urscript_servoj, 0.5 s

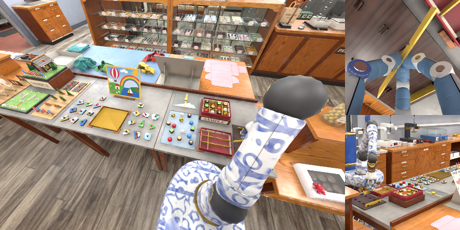R joints 7 28 -23 113 10 43 -53, 417 -195 68, -8 -4 -100, 95 30 -8, 0, tips 0 -10 147, 6 4 146, -6 4 146. Torso joints 525. Base. Camera 12 169 714, 59 14 -80, 23 -97 0
servoj([0.1286, 0.4961, -0.4015, 1.9770, 0.1710, 0.7588, -0.9214])
rq_move(255)
set_thumb([0.000, -0.010, 0.147])
set_index([0.006, 0.004, 0.146])
set_middle([-0.006, 0.004, 0.146])
set_torso([0.525])
set_base([0.000, 0.000, 0.0000])

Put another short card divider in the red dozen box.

servoj([0.0542, 0.3543, -0.2536, 2.1841, -0.0019, 0.6063, -1.2518])
set_thumb([0.000, 0.000, 0.142])
set_index([-0.004, -0.003, 0.140])
set_middle([0.003, -0.002, 0.140])
set_base([0.000, 0.000, 0.0004])
